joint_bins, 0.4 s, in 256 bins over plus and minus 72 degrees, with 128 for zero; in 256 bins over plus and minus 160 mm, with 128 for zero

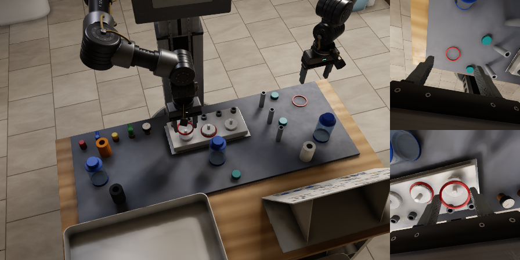R joints 93 6 -112 96 -69 1 -6, 485 -57 106, 0 0 -100, 10 -100 0, 58. L joints 113 63 -122 121 -75 3 -28, 416 418 189, 0 0 -100, 10 -99 0, 80. Torso joints 834. Base. Camera 1305 -131 1200, -59 8 -81, 16 99 -3

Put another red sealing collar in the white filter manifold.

123 127 125 123 131 124 125 111 128 128 128 128 128 128 128 186 128 128 128 128
